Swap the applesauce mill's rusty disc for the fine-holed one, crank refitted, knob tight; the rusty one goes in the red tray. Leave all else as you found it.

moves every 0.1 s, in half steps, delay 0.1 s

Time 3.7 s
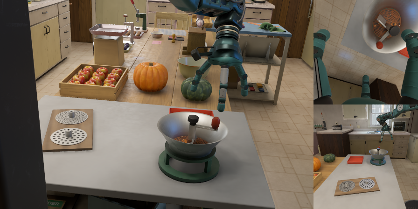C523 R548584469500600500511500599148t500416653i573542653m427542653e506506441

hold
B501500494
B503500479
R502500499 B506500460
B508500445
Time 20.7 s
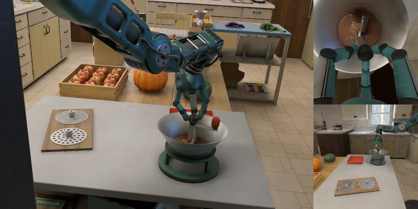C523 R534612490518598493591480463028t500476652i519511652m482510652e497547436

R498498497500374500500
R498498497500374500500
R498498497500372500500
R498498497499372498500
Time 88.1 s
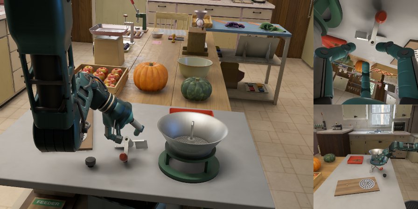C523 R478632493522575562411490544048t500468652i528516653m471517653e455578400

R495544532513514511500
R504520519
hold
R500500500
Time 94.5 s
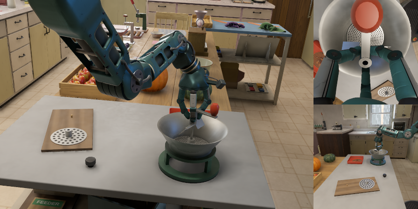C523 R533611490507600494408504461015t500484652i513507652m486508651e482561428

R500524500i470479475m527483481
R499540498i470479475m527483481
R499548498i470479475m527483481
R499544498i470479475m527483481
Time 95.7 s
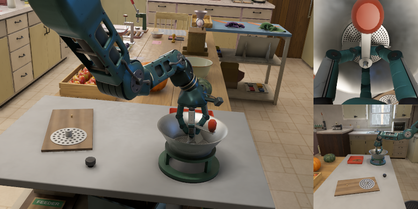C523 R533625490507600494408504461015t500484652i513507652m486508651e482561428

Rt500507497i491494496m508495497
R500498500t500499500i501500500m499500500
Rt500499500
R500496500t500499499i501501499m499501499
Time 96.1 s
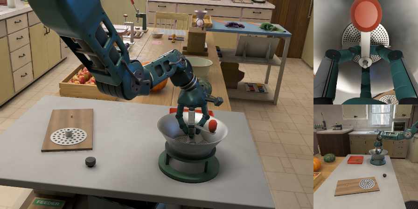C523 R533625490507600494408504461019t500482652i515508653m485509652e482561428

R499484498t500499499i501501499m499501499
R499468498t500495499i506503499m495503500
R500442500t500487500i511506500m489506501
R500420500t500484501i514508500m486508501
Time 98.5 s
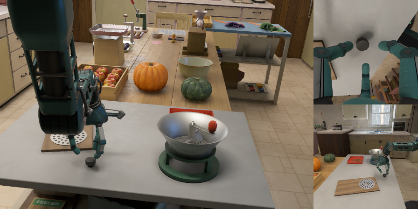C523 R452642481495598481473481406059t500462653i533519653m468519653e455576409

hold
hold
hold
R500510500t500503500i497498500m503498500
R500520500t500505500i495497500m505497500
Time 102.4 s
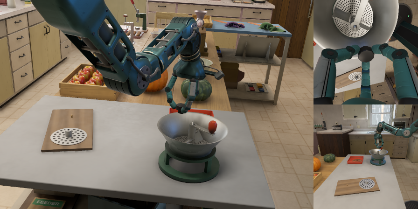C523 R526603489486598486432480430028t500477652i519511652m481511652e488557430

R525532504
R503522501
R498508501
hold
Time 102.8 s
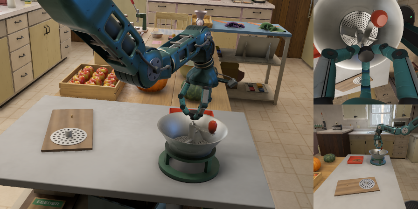C523 R534608489486598487430481431028t500477652i519511652m481511652e492554431

R498500501500502500500
hold
hold
R500500500
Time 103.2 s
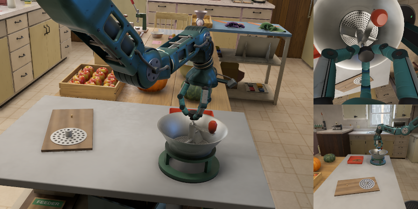C523 R533608489486598487429481432028t500477652i519511652m481511652e492554431

R501504502
R502508503
R503508505
R502508503
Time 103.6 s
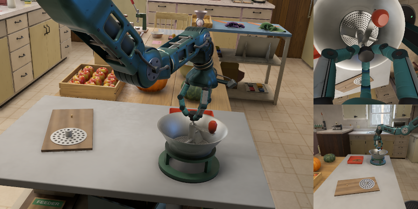C523 R534609490486598487429481432028t500477652i519511652m481511652e492554431

R501510502
R500510500
R500510500
R500510500
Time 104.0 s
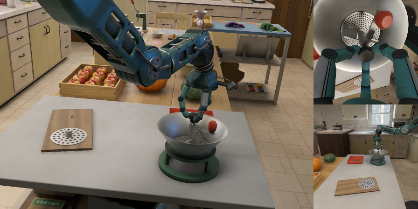C523 R534611490486598487429481432028t500477652i520511652m481511652e492554431

R500508500
hold
R501500502
hold
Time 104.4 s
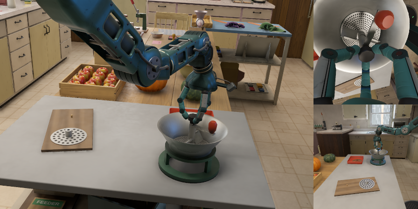C523 R534612490486598488429482432028t500478651i520511652m481511652e492554431

hold
hold
hold
hold
R502500499498522501500
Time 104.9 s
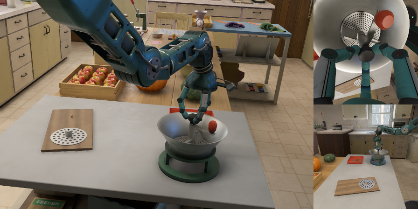C523 R534612490486598487429481432028t500478651i520511652m481511652e492554431

R503500498498550501500
R503502496498582501500
R503502494500604500500
R503502494500618500500
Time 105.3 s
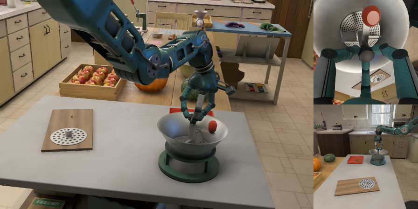C523 R534612490482598494408481466028t500478651i520511652m481511652e492553432

R502502492498620501500
R502502492498620501500
R500502491498620501500
R499502489498620501500
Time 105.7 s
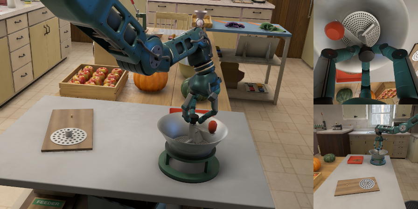C523 R534612490484598509413481546028t500478651i520511652m481511652e492549436

R497502490499620503500
R495502491499620503500
R495500491501620502500
R493500492501620502500
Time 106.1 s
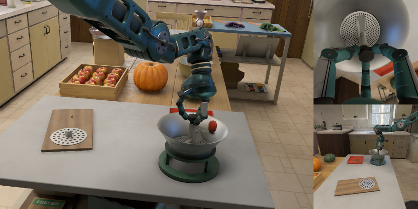C523 R534612490496598519476481595028t500478651i520511652m481511652e496541440

R492502493499620503500
R492502493499620503500
R491500496501620502500
R491502496502620503500
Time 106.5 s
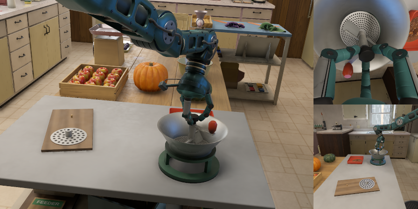C523 R533612489514598514563480575028t500478651i520511652m481511652e499536441

R492502498502620503500i475487485m524487486
R493502499501620502500i475487485m524487486
R494502501501622502500i475487485m524487486
R494502501503622501500i474487485m524488486
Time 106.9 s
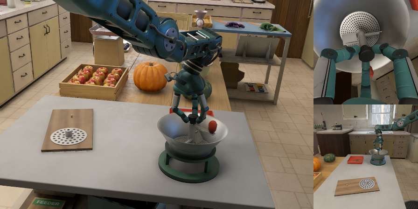C523 R533612490520598501597480513028t500478651i520512652m481511652e500539439

R495502503503620501500i474487485m524488486
R497502504503620501500i474487485m524488486
R497502504503620501500i474487485m524488486
R499502503502620499500i474487485m524488486
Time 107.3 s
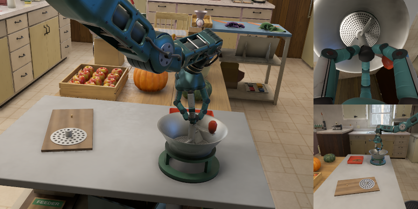C523 R533612490514598487574480436028t500478651i520512652m481511652e498546434

R500502504502620499500i474487485m524488486
R502502503502620499500i474487485m524488486
R503502501502616499500t500517493i474487485m524488486
R503502501502598499500i474487485m524488486
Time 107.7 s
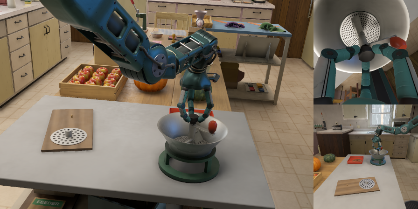C523 R533612490500598481502481402028t500478651i520511652m481511652e495552431

R501502502501572497500i474487485m524488486
R501502502499540498500i474487485m524488486
Ri474487484m524488486
Ri474487484m524488486
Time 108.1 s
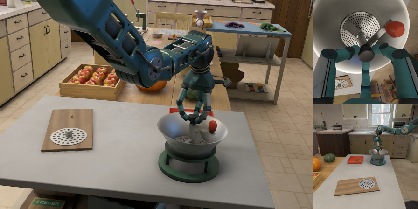C523 R534612490492598483460481410028t500478652i520511652m481511652e493554431

Ri474487485m524488486
R499500503t500513494i480490489m519491490
R499498503500498500500t500504498i493496497m507497497
R499494503500496500500t500499500i501500500m499500500
R499492503500490500500t500499500
R499492503500484500500t500499500i501501500m499501500
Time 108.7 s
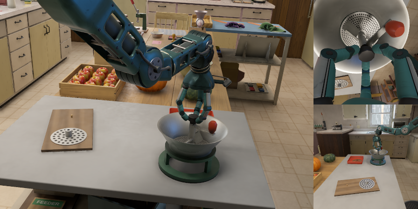C523 R533612490493598482461481410032t500476652i522512653m480512653e492554431

R498492501500468500500t500498500m498501500
R497494499500448500500t500494500i504502499m494503499
R496496497498420501500i505503499m494503500
R495500496498396501500
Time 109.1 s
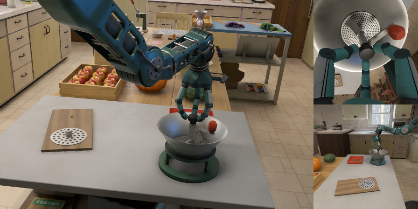C523 R533610491497598481482481404037t500473652i524514653m477513652e493553431

R498500497501384502500t500498500i502501500
R498500497501382502500t500499501
R500498496500382500500
R500500496500384500500
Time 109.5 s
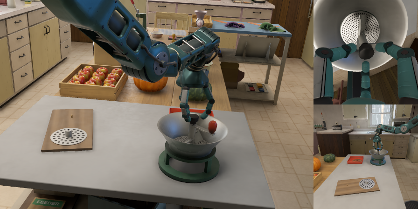C523 R533610490511598484554481418045t500469652i527516652m473515652e496550432

R501500497500382500500
R502500499498382501500
R502500499498382501500
R501498497498382501500
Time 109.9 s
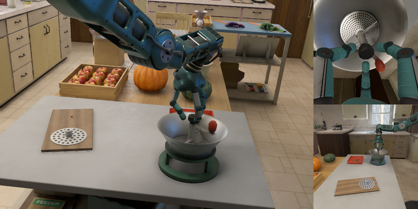C523 R533611489520598497597480485046t500469653i527516652m473515652e499543436

R501498497501382502500
R499498498501382502500
R500500500500382500500
R500500500500382500500
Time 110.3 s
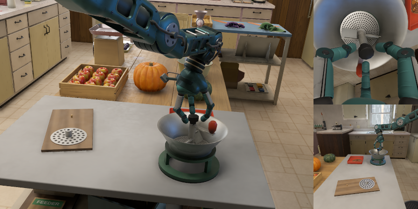C523 R533610489514598514570481568046t500469653i527516652m473515652e500535442

R500500500500382500500
R500500500500382500500
R500500500499380498500
R503500501499382498500
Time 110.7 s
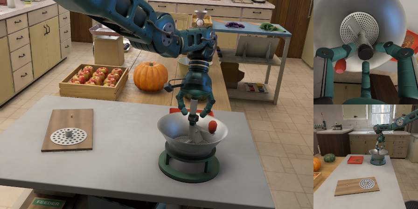C523 R533610490501598520507480598046t500469653i527516652m473515652e498538442

R501500502499382498500
R501500502500382500500
R500502500500382500500
R500500500500382500500
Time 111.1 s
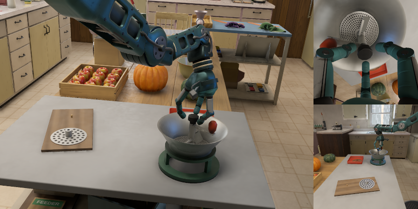C523 R533610490487598514432480570046t500469653i527516652m473515652e494545439

R500500500500382500500
R501500502500382500500
R500504500500382500500
R498506501502386499500
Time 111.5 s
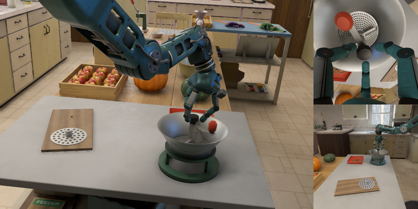C523 R533610490480598499402480497046t500469653i527516652m473515652e491551434

R500506500502406499500
R501506502502430499500
R500502500500462500500
hold
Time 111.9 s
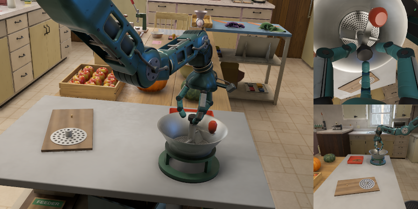C523 R533612490486598487428481433046t500469653i527516652m473515652e491554431

R502500499
hold
R500500500
Rt500503500i498499500m502499500
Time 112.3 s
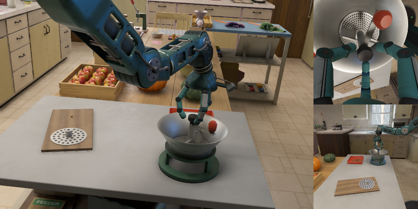C523 R533612490486598487429481432046t500469653i527516652m473515652e492554431

R499500498500502500500t500505500i496498500m504498500
R500500500500504500500t500505500i496498500m504498500
R500500500500504500500i496498500m504498500
R500500500500504500500t500500499i496498500m504498500
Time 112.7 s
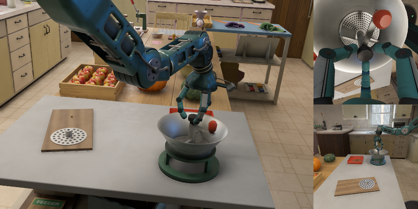C523 R533612490486598487428481433038t500473653i524514652m477514652e491554431

R499500498500508500500i496498500m504497500
R499500498500514500500i496498500m504497500
R499498498500530500500i496498500m502499500
R501500497500554500500i496498500m500500499
